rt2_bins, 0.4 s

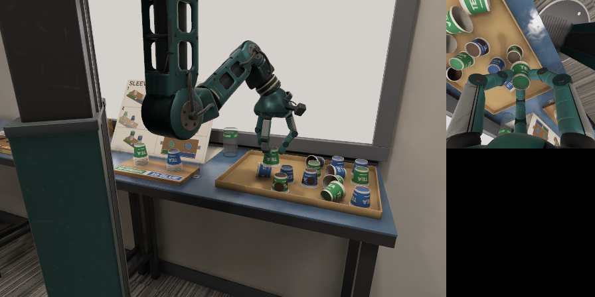R 327 100 120, 1 0 -100, -95 30 -1, 31, tips 0 -23 152, 21 12 152, -21 12 152. Base. Camera -27 -532 356, 31 90 -31, 94 -33 -1

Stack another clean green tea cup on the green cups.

0 77 174 132 127 128 186 228 128 128 128 128 128 128 128 128 128 128 128 128
